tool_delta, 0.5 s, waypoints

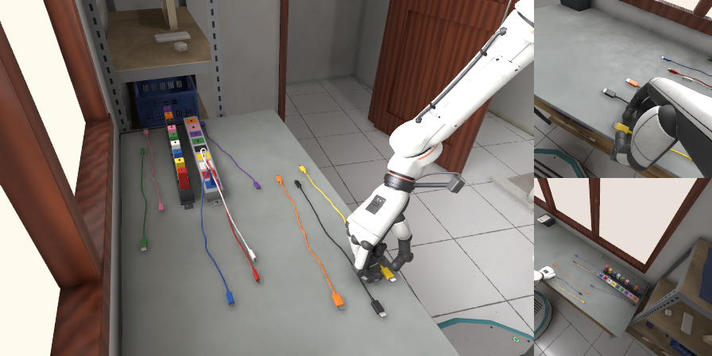R 264 647 501, 27 93 -24, -90 15 -41, 12, tips 24 43 155, 25 91 156, 9 61 105, -14 57 94, -31 56 85. Base. Camera 651, 0 61 80, 100 0 0

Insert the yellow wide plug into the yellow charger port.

R499501504499501500499t500500500i500500500m500500500r500500500l501500499 B500500500
